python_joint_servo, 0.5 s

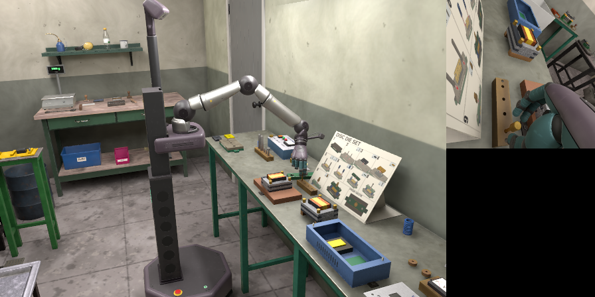R joints 15 70 -5 59 -37 65 121, 593 -294 923, -2 -3 -100, -46 -89 3, 25, tips 15 27 125, 24 67 125, 6 67 126, -10 40 66, -21 39 60. Torso joints 813. Base. Camera -168 -1754 1625, 22 92 -33, 97 -25 -4
arm.servo_j([0.260, 1.225, -0.089, 1.030, -0.654, 1.127, 2.119])
arm.gripper.move(0.025)
arm.move_thumb(0.015, 0.027, 0.125)
arm.move_index(0.024, 0.067, 0.125)
arm.move_middle(0.006, 0.067, 0.126)
arm.move_ring(-0.010, 0.040, 0.066)
arm.move_little(-0.021, 0.039, 0.060)
torso.move(0.813)
base.move(0.000, 0.000, 0.000)

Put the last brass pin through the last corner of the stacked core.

arm.gripper.move(0.006)
arm.move_thumb(0.015, 0.037, 0.125)
arm.move_index(0.024, 0.058, 0.125)
arm.move_middle(0.006, 0.056, 0.126)
